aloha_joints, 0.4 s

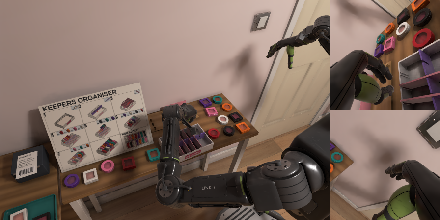R joints 72 65 -33 114 -107 102 -144, 450 -333 1078, 0 0 -100, 100 0 0, 96, tips 15 -12 123, 21 106 124, 4 106 125, -13 107 122, -28 104 102. L joints 49 42 -45 95 84 -62 -51, 530 137 857, 29 -12 -95, -15 97 -17, 10, tips 15 -34 125, 24 -59 126, 7 -59 125, -10 -40 66, -21 -39 59. Torso joints 355. Base. Camera -24 613 1621, 61 -39 -69, -54 -84 -1
[0.850, 0.739, -0.783, 1.664, 1.474, -1.082, -0.892, 0.10, 0.015, -0.034, 0.125, 0.024, -0.059, 0.126, 0.007, -0.059, 0.125, -0.010, -0.040, 0.066, -0.021, -0.039, 0.059, 1.250, 1.129, -0.572, 1.986, -1.874, 1.783, -2.510, 1.00, 0.015, -0.012, 0.123, 0.021, 0.106, 0.124, 0.004, 0.106, 0.125, -0.013, 0.107, 0.122, -0.028, 0.104, 0.102, 0.355, 0.000, 0.000, 0.000]

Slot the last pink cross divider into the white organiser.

[0.821, 0.695, -0.767, 1.639, 1.287, -0.908, -0.621, 0.09, 0.015, -0.035, 0.125, 0.024, -0.059, 0.125, 0.007, -0.058, 0.125, -0.010, -0.040, 0.066, -0.021, -0.039, 0.059, 1.251, 1.129, -0.572, 1.986, -1.873, 1.783, -2.510, 1.00, 0.015, -0.012, 0.123, 0.021, 0.106, 0.124, 0.004, 0.106, 0.125, -0.013, 0.107, 0.122, -0.028, 0.104, 0.102, 0.354, 0.000, 0.000, 0.000]
